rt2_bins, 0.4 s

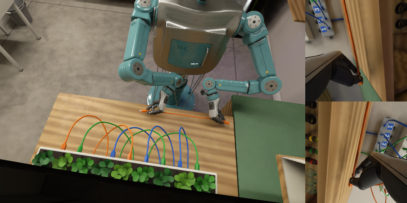R 411 -166 46, 25 -80 -55, 96 29 2, 0, tips 16 38 123, 16 57 125, 6 45 64. L 408 248 46, 26 79 -55, -95 30 -2, 0, tips 15 -39 125, 16 -57 126, 6 -44 64. Base. Camera 807 -120 975, -44 -3 -90, -14 99 3

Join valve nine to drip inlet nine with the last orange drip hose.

0 128 128 128 128 128 128 255 129 130 128 128 126 128 128 128 127 128 128 128 128 128 128 254 128 128 128 128 128 128 128 128 128 134 84 128
